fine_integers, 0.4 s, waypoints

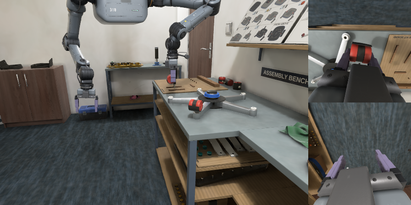R 172 -295 -12, 4 -11 -99, -21 -97 10, 94. L 271 219 131, -1 0 -100, -90 43 1, 53. Base. Camera 1324 -354 363, -88 37 -30, 40 92 -3
17155,-29470,-1180,30142,-3115,734,9400,27123,21882,13111,16819,-26500,-118,5330,0,0,0

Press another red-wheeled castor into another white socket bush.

17133,-29471,-1179,30154,-3116,729,9400,29713,13380,11378,13899,-28215,22,4332,7,5,0
